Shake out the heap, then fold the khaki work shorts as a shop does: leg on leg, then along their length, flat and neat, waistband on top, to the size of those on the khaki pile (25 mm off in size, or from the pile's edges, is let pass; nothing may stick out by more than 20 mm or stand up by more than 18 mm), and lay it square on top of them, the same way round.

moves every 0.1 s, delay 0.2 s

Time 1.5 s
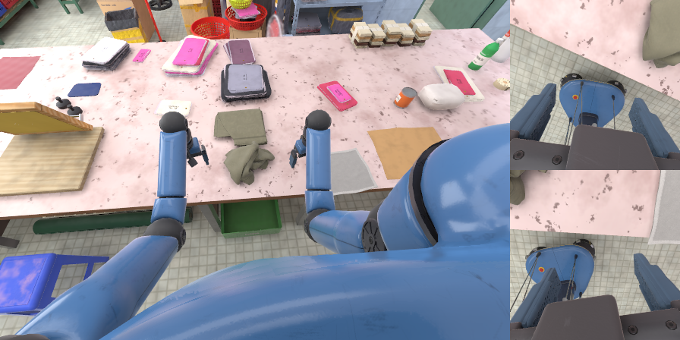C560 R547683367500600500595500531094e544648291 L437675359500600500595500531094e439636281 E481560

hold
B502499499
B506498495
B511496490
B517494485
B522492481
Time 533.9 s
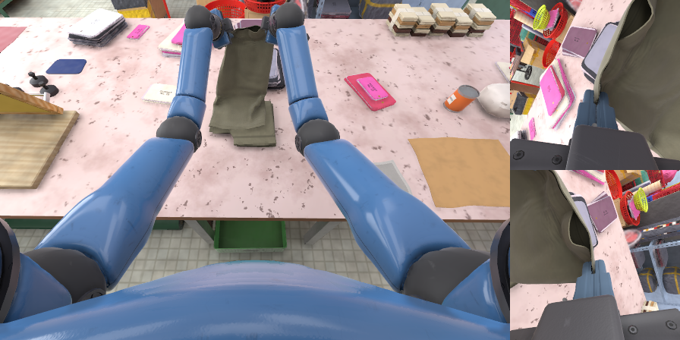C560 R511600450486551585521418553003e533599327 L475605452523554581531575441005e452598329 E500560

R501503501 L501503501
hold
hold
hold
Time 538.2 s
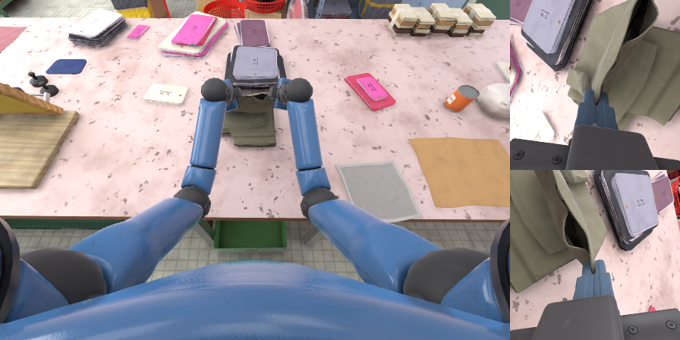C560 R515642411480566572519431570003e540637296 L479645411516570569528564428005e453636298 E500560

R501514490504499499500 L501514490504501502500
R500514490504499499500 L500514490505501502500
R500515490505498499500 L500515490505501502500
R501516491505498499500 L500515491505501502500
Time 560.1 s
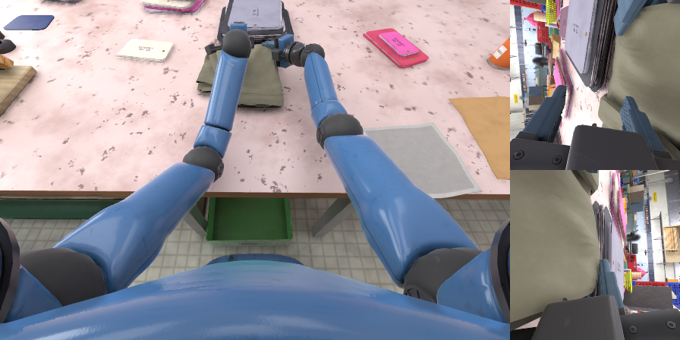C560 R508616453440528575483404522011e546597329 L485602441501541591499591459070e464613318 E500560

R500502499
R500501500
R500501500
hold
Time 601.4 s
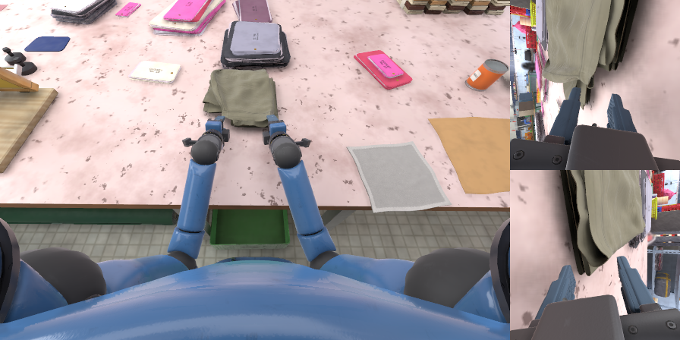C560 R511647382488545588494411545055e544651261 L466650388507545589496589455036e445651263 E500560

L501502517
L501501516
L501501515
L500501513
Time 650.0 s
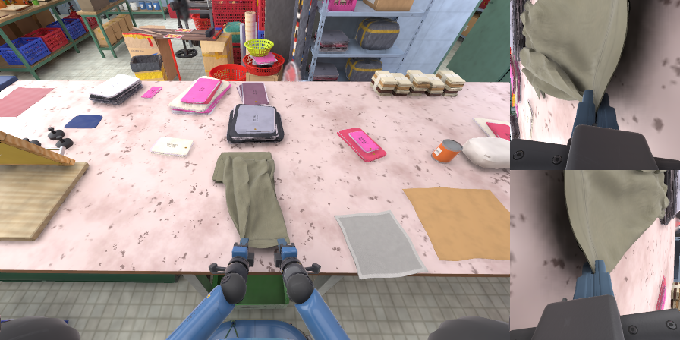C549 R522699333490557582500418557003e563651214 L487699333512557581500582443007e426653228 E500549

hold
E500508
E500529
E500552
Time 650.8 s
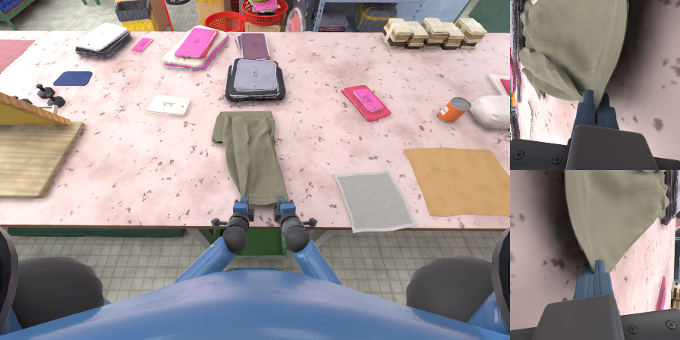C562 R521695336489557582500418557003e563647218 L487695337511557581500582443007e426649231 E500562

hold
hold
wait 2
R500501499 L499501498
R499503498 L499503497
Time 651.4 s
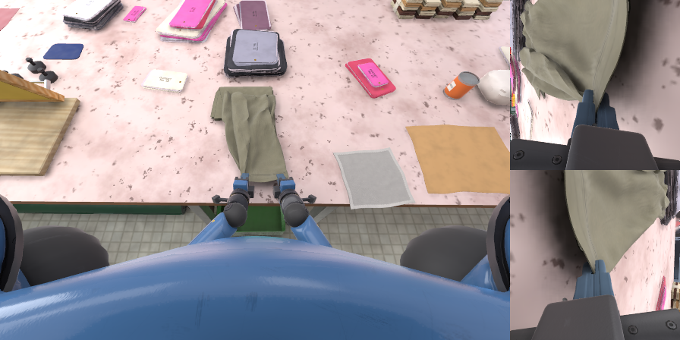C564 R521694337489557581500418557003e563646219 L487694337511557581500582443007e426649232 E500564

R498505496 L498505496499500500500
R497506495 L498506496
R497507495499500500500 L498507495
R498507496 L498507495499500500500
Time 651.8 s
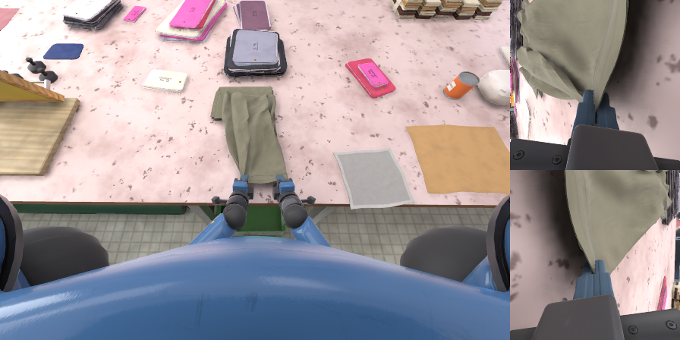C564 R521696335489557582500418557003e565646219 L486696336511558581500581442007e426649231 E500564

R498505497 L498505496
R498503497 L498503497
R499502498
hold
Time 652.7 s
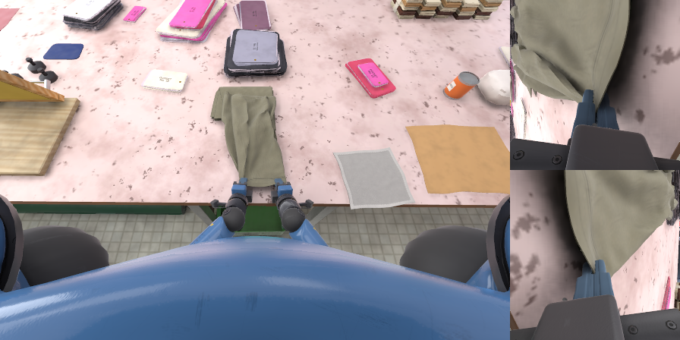C564 R520699334489558581500419558003e565646219 L485699334511559580500581441007e425648230 E500564

L500498500
L500498500
hold
hold
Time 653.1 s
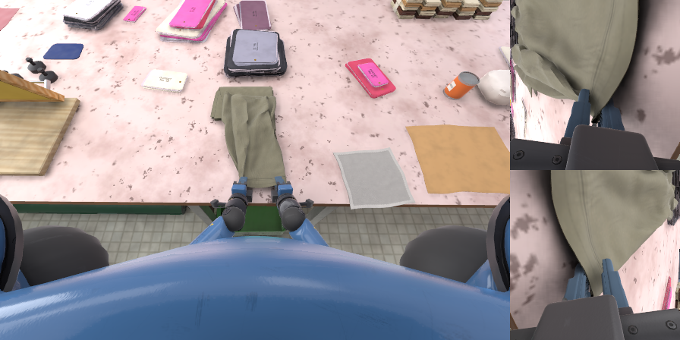C564 R520698334489559580500419559020e565646219 L485699334511559580500581441020e425648230 E500564

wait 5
L500500500
hold
hold
R500499496 L500500496
R501498492 L500499492499500500500
R501497487499500500500 L500497488498500500500
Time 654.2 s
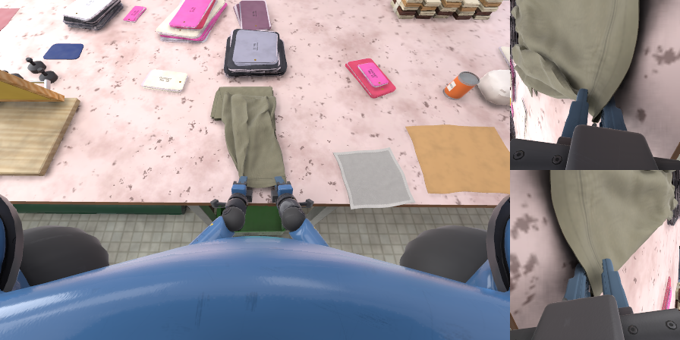C564 R520698333489559580500419559020e566646219 L485698334511559580500581441020e424648230 E500564

R500495484497500500500 L500495485498500500500
R500491484496500500500 L500491484496500500500
R500488485495500500500 L500488485495500500500
R500484489495500500500 L501484489495500500500
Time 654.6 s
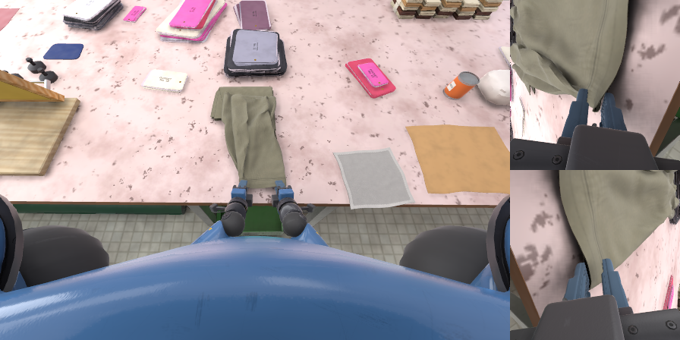C564 R520696327489561578500421562020e570644216 L485696327511562578500578438020e420647229 E500564

R500481494495500500500 L500481493495500500500
R500481499 L500481499
R500481503 L500481503
R500480507 L500480507
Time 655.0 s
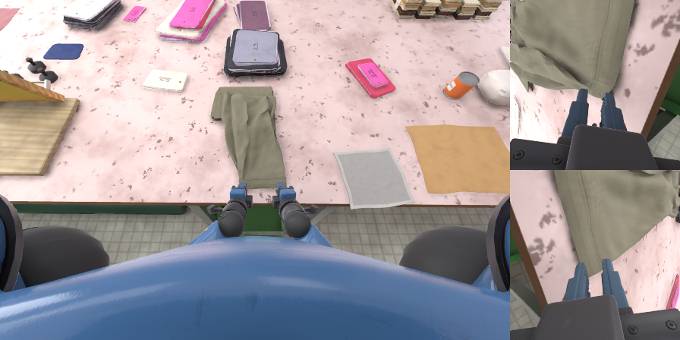C564 R520688324489566574501426567020e572643215 L485688324511567574500574433020e419646228 E500564

R500480510 L499481510
R500482512 L500483512
R500485513 L500484513
R500488511 L500488511
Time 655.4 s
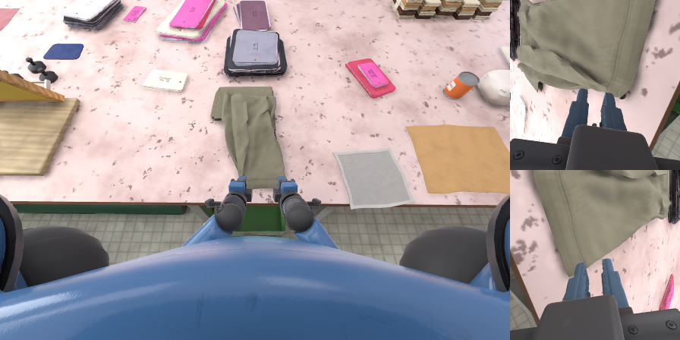C564 R520680328489566574500426567020e568644216 L485680328511567574500574433020e422647229 E500564

R500492509 L500492509
R500496505 L500496505
hold
L500499500
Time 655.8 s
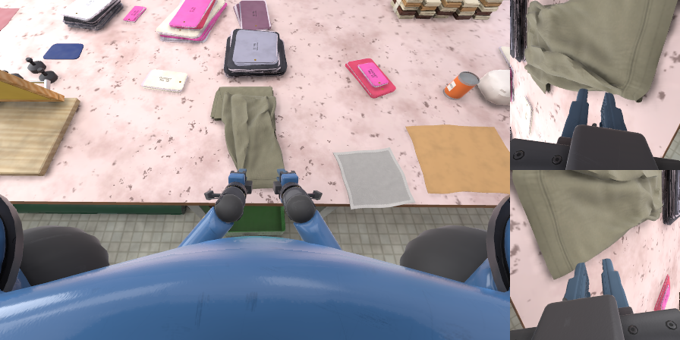C564 R520676331489566574501426567020e565645218 L485676332511567574500574433020e425648230 E500564

hold
R500499501500500500480 L499499501500500500540
R502497506501499500500 L496497505500500500540
R503494512 L493494511501500500540
R505490519501499500500 L488490519502500500540
R507486525502498499500 L483486526503500501540
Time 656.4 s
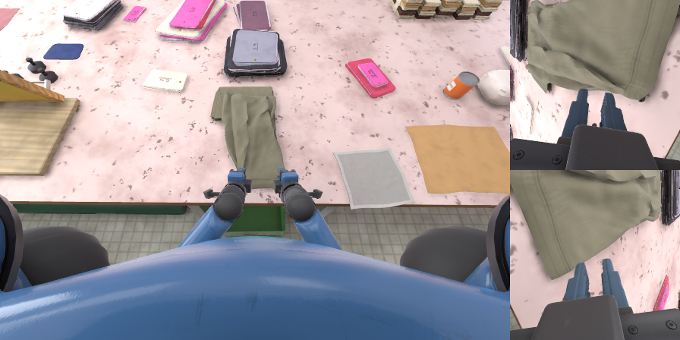C564 R520675333489566575500425566020e563646220 L484675334511567574500574433020e427649230 E500564

R509483531503498499500 L480483531503500501540
R511482535504497499500 L478481534503500501540
R511481537504497500500 L477480536503500501527
R511481537503498500500 L476480536504500501500
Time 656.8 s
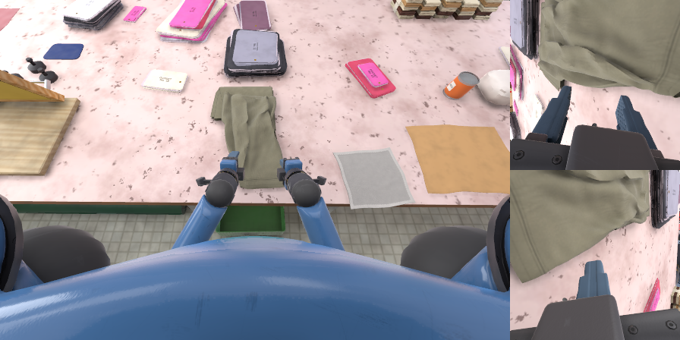C564 R524669345487563577497423563000e555649228 L476669346511564576499577436073e434650234 E500564

R511480537503498499500 L476480536504500501500
R510480537504497499500 L476480536503499501500
R510480536504497499500 L477481535503499501500
R511481536503498499500 L477480535504500501500
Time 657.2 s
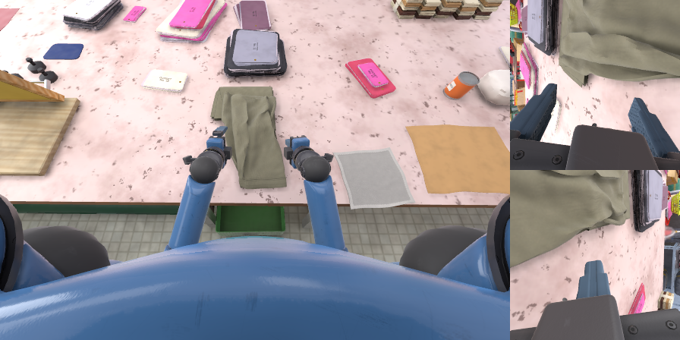C564 R529660362484559579494419559000e550651243 L466660362510560580498580440092e440651244 E500564

R511481536503498500500 L477480536504500501500
R511480536504497500500 L476480536503500501500
R511480536504497499500 L476481535503500501500
R510481536503498499500 L477481534504499501500
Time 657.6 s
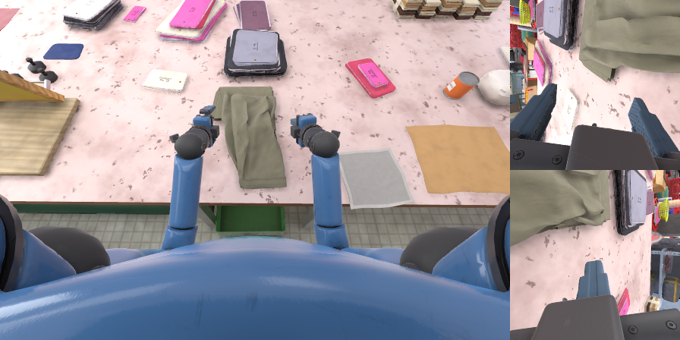C564 R534652378481555581491417554000e549651259 L456651378509556583497583444092e442651259 E500564

R509483532503498500500 L479482532503499501500
R508485528503498500500 L482484527503500501500
R506488521502499500500 L487488520
R504491513502499500500 L491492513
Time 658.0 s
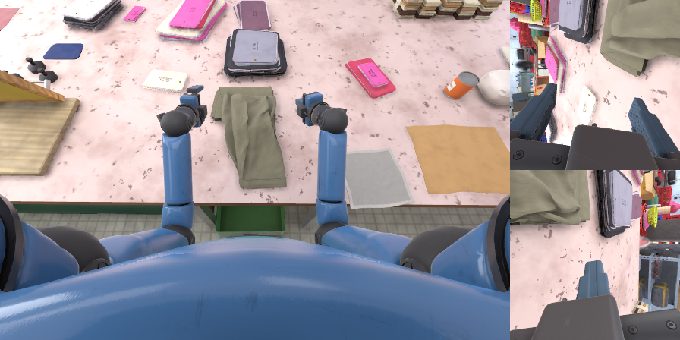C564 R538644393478551583488414550000e550647273 L446643393508552585496585448092e441648273 E500564

R503495506 L495495506501500500500
hold
hold
hold
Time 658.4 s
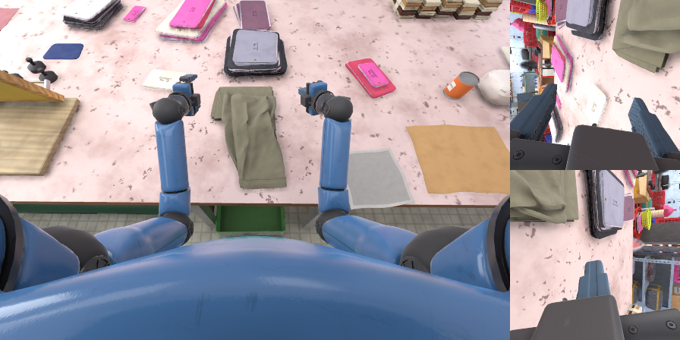C564 R540641398477549584488413548000e550646277 L443640398508550586496587450092e440647276 E500564

hold
R499504500e500505501 L500504500e500505501
R499510500e500512501 L500510500e500512501
R500516500e500518501 L500516500e500518501
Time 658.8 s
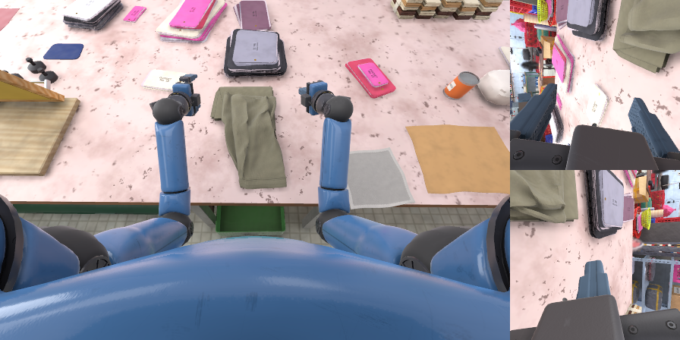C564 R540641398477549584488413548000e550647277 L443640398508550586496587450092e440648276 E500564

R500521500e500520500 L500521500e500520499
R500527500e500521498 L500527500e500521497
R500524500e500521498 L500525500e500521498
R500519499e500520500 L500519500e500520500
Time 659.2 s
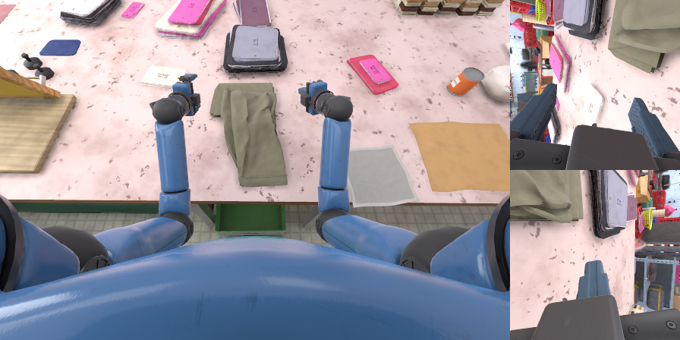C564 R540641398477549584488413548000e550646277 L443641398508550586496587450092e440647276 E500564

R500518500e500520501 L500517500e500520501
R500521500e500520500 L500520500e500521500
R500520500e500520500 L500520500e500520500
R500518500e500519501 L500518500e500520500
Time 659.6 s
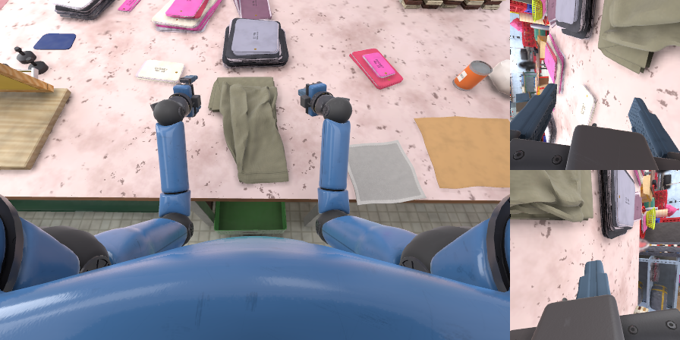C564 R540642399477549584488413548000e550648277 L443642398508550586496587450092e440648276 E500564

R501518500e500520501 L500518499e500520500
R501520499e500520500 L500520499e500521500
R500519499e500520501 L500519500e500520501
R500513500e500519503 L500514500e500519503
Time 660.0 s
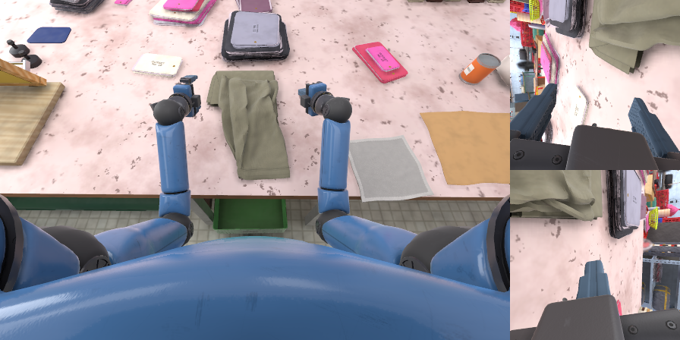C564 R540642399477549584488413548000e550646277 L443642398508550586496587450092e440647276 E500564

R500506500e500512503 L500507500e500512503
R500502500
hold
hold
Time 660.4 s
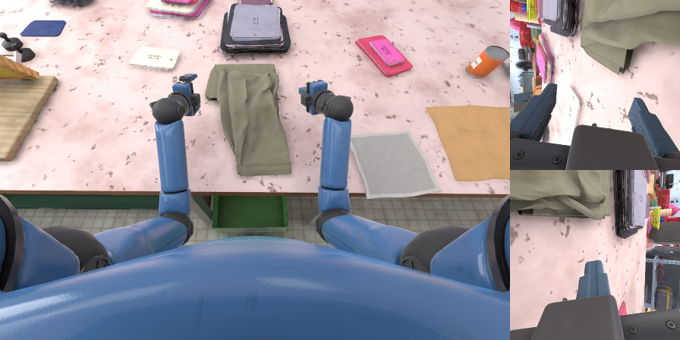C564 R540640398477549584488413548000e550646277 L443640398508550586496587450092e440647277 E500564

hold
L501500501
L503498504500499500500
L507496508
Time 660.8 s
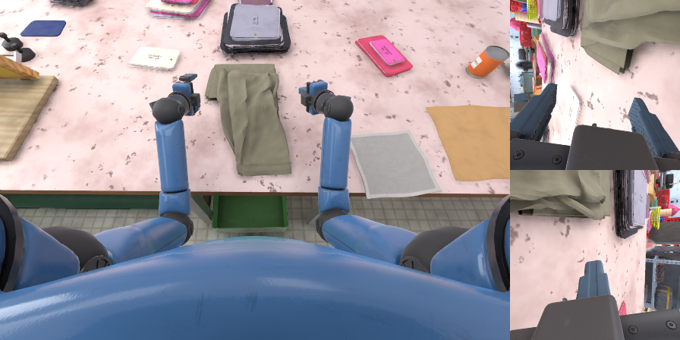C564 R540640399477549584488413548000e550646277 L443640398508550586496587450092e440647277 E500564

L512493513501499499500
L515491518502498499500
L519492522502498499500
L522491524502498499500
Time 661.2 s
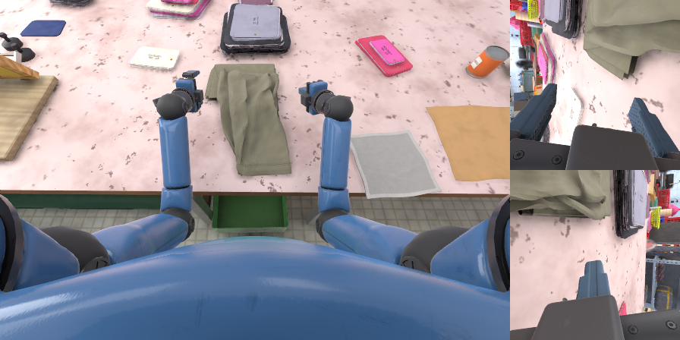C564 R540640399477549584488413548000e550646277 L447638403507549587497587451092e442645282 E500564

L523492523502498499500
L523494521502498499500
L523495520502498499500
L523496519502498499500
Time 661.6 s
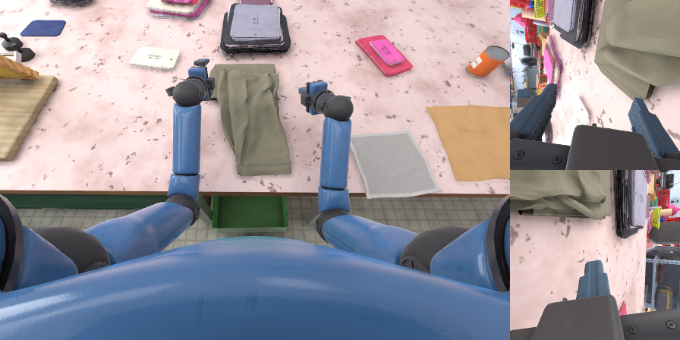C564 R540640398477549584488413548000e550646277 L456635413505547588500588453092e446641290 E500564

L523497518502498499500
L524498517502498498500
L524499515502497498500
L525499513502497499500
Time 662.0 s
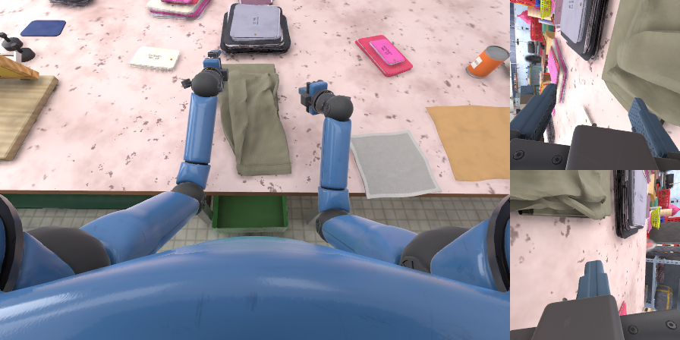C564 R540640398477549584488413548000e550646277 L467633422503544590503590456092e451636297 E500564

L526499512502498499500
L526500511501498498500
L528505510501496497500
L530509510501495497500
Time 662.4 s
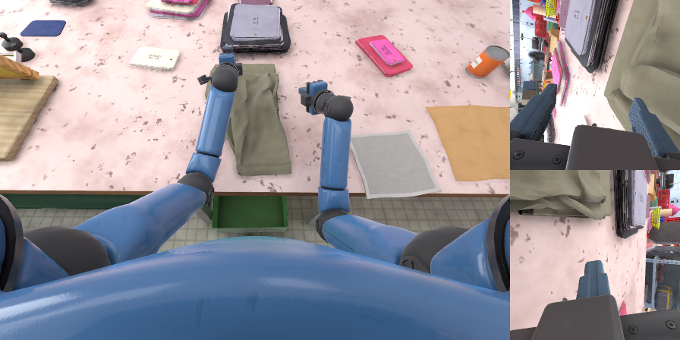C564 R540640399477549584488413548000e550646277 L478633428500541591507591459092e458632302 E500564

L526514508500496497500
L518517506500496496500
L508520503501496497500
L502520501
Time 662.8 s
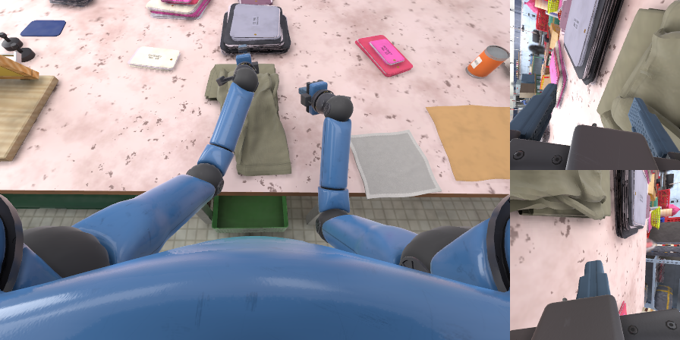C564 R540640398477549584488413548000e550646277 L490638432496541591514591460092e464628305 E500564

L500517501501499499500
L499513500501499499500
L499507500
hold
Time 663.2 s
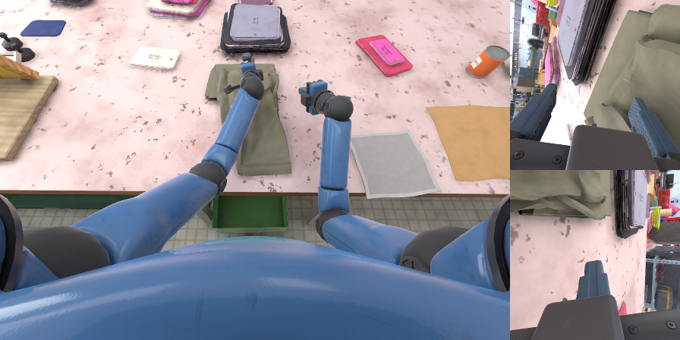C564 R540640398477549584488413548000e550646277 L491645433494540592518591462092e465628305 E500564

hold
L500500499
hold
L497500500500499500500
L493499501500498500500
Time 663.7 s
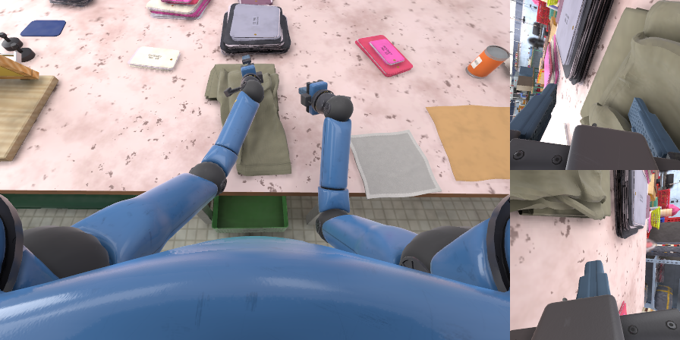C564 R540640399477549584488413548000e550646277 L491647433494539592518591462092e464628305 E500564

L489499502500498500500
L486500503500497500500
L483500503500496500500
L480499503500496500500
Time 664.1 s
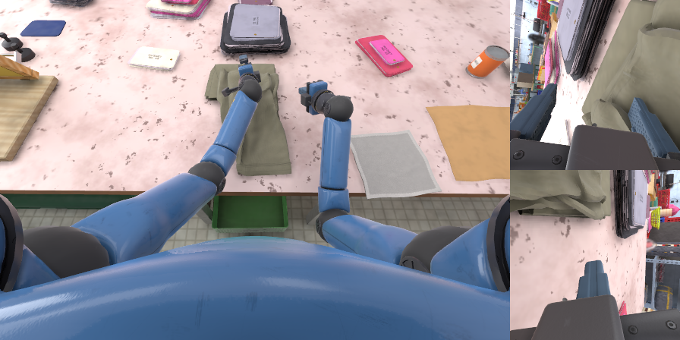C564 R540640399477549584488413548000e550646277 L487647433491539591519591463092e463628305 E500564

L480499503500498501500
L481500502
L480499502
L481499503500501501500
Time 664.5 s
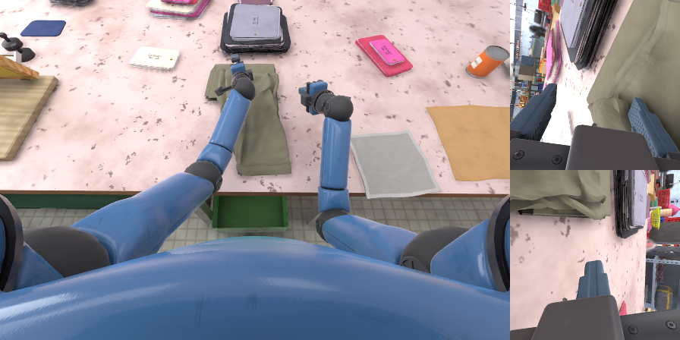C564 R540640399477549584488413548000e550646277 L478647435487539591520591463092e460628306 E500564

L481499503500502502500
L481498502500502502500
L483498501500502502500
L486499500500502501500
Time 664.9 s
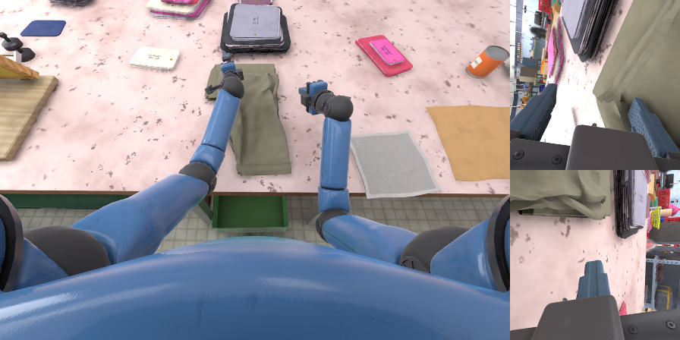C564 R540640398477549584488413548000e550646277 L469647436488539591517591463092e456630305 E500564

L489500500500502501500
L493500500
L496500500
hold
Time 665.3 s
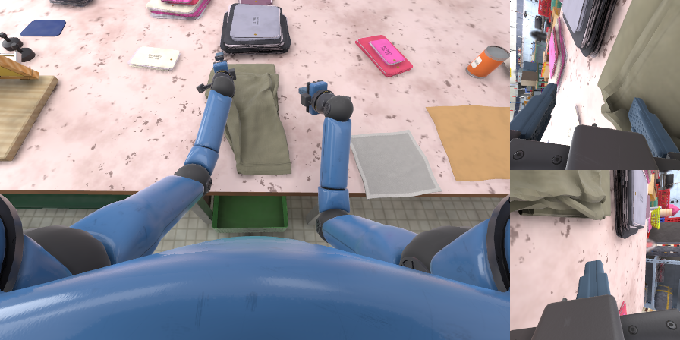C564 R540640399477549584488413548000e550646277 L465647436490539591515591462092e454631305 E500564

L500499500
hold
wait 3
L497500500500501500500
L494501500500501501500
